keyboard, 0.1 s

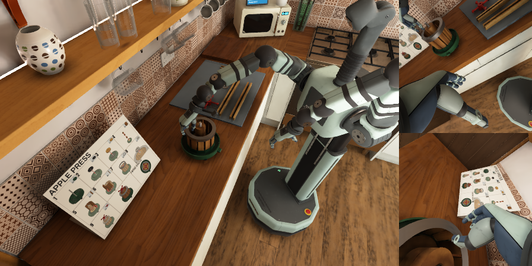R -60 774 695, -2 100 3, -83 0 -56, 21, tips 13 16 104, 12 62 105, 6 37 58, -9 35 52. L 374 781 635, 39 92 9, 91 -37 -17, 81, tips 13 10 103, 18 -89 104, 3 -89 105, -11 -90 102. Base. Camera 941, -1 75 66, 100 1 0

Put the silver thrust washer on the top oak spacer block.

R> d3 r12 w14 e1 middle 0 0 1 ring 0 -1 2
